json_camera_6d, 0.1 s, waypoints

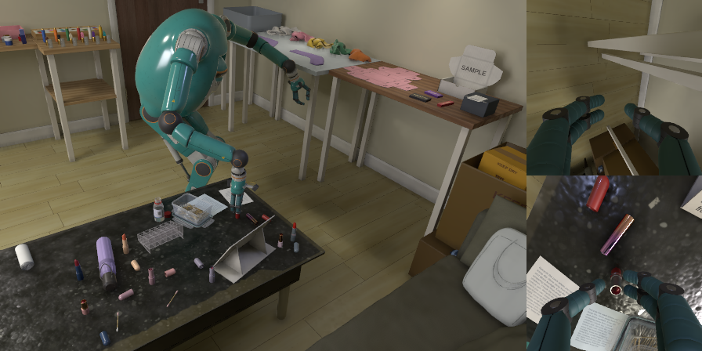R -106 133 1665, -5 84 53, -21 51 -83, 25, tips 0 -21 145, 12 20 146, -12 20 147. L 244 -443 2339, 43 70 57, 77 -62 18, 27, tips 0 23 145, 12 -21 146, -12 -21 146. Base. Camera 1438, 6 -86 -51
{"right": {"position": [-0.106, 0.133, 1.665], "rotation": [0.975, 0.159, -0.152, -0.213, 0.511, -0.833], "gripper": 0.025, "thumb": [0.000, -0.021, 0.145], "index": [0.012, 0.020, 0.146], "middle": [-0.012, 0.020, 0.147]}, "left": {"position": [0.244, -0.443, 2.339], "rotation": [-0.477, -0.358, 0.802, 0.767, -0.615, 0.181], "gripper": 0.027, "thumb": [0.000, 0.023, 0.145], "index": [0.012, -0.021, 0.146], "middle": [-0.012, -0.021, 0.146]}, "base": [0.000, 0.000, 0.000]}

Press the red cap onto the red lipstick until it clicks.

{"right": {"position": [-0.105, 0.133, 1.664], "rotation": [0.977, 0.157, -0.147, -0.208, 0.510, -0.835], "gripper": 0.029, "thumb": [0.000, -0.023, 0.145], "index": [0.012, 0.022, 0.146], "middle": [-0.012, 0.022, 0.147]}, "left": {"position": [0.244, -0.443, 2.339], "rotation": [-0.475, -0.366, 0.800, 0.770, -0.612, 0.178], "gripper": 0.028, "thumb": [0.000, 0.024, 0.145], "index": [0.012, -0.022, 0.146], "middle": [-0.012, -0.022, 0.146]}, "base": [0.000, 0.000, 0.000]}
